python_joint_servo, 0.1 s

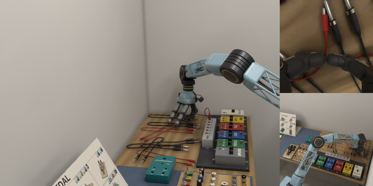R joints -1 55 -52 71 -133 -76 63, 806 -325 15, 2 9 -100, 40 91 9, 1, tips 0 -14 157, 30 121 160, 0 10 158, -30 118 162. Torso joints 319. Base. Camera 241 1500 722, 41 -87 -27, -91 -41 -5
arm.servo_j([-0.020, 0.967, -0.899, 1.241, -2.324, -1.318, 1.094])
arm.gripper.move(0.001)
arm.move_thumb(0.000, -0.014, 0.157)
arm.move_index(0.030, 0.121, 0.160)
arm.move_middle(0.000, 0.010, 0.158)
arm.move_ring(-0.030, 0.118, 0.162)
torso.move(0.319)
base.move(0.000, 0.000, 0.000)

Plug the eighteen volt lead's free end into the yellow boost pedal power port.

arm.servo_j([-0.025, 0.970, -0.901, 1.250, -2.318, -1.300, 1.097])
arm.gripper.move(0.004)
arm.move_thumb(0.000, -0.015, 0.159)
arm.move_index(0.030, 0.125, 0.157)
arm.move_middle(0.000, 0.012, 0.160)
arm.move_ring(-0.030, 0.121, 0.159)
